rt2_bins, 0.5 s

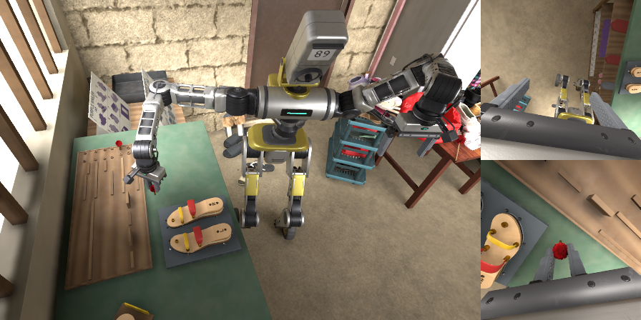R 280 -535 886, -3 1 -100, -43 -90 0, 24. L 412 231 1230, 0 0 -100, 0 -100 0, 110. Base. Camera 983 -289 1787, -69 7 -72, 4 100 6

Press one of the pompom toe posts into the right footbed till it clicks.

0 197 182 125 128 129 130 228 128 128 128 128 128 128 0 128 128 128
